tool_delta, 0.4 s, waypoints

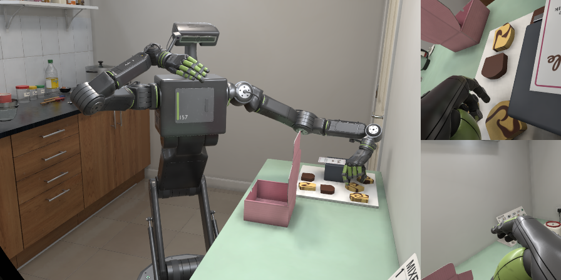R -22 170 1411, 82 57 -12, 12 -37 -92, 96, tips 15 -12 123, 21 106 124, 4 106 125, -13 107 122, -28 104 102. L 607 619 1594, 9 98 -19, 89 1 46, 43, tips 15 -7 119, 15 -87 120, 6 -44 75, -10 -40 66, -21 -39 60. Base. Camera 662, 0 27 96, 100 -2 0

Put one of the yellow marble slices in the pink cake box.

R501500500500500500500 L507498524500499501499t500500500i500501500m500500500r500500500l500500500 B500500500
